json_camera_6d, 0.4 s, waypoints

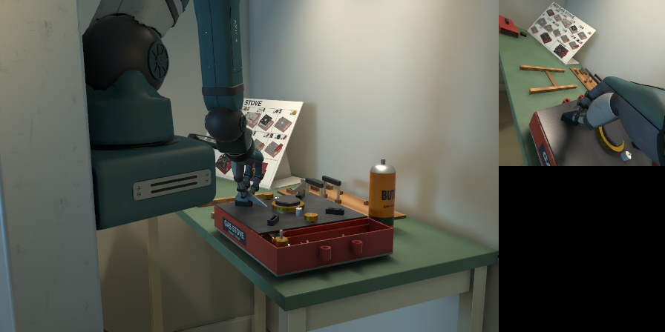R -9 57 1176, -5 89 45, 54 -35 77, 0, tips 15 39 124, 21 52 124, 4 55 126. Base. Camera 383, -1 -98 -19
{"arm": {"position": [-0.009, 0.057, 1.176], "rotation": [-0.842, -0.283, 0.460, 0.537, -0.352, 0.766], "gripper": 0.000, "thumb": [0.015, 0.039, 0.124], "index": [0.021, 0.052, 0.124], "middle": [0.004, 0.055, 0.126]}, "base": [0.000, 0.000, 0.000]}

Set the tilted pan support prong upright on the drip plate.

{"arm": {"position": [-0.009, 0.030, 1.171], "rotation": [-0.841, -0.284, 0.461, 0.539, -0.353, 0.765], "gripper": 0.000, "thumb": [0.018, 0.061, 0.115], "index": [0.020, 0.040, 0.119], "middle": [0.005, 0.045, 0.121]}, "base": [0.000, 0.000, 0.000]}
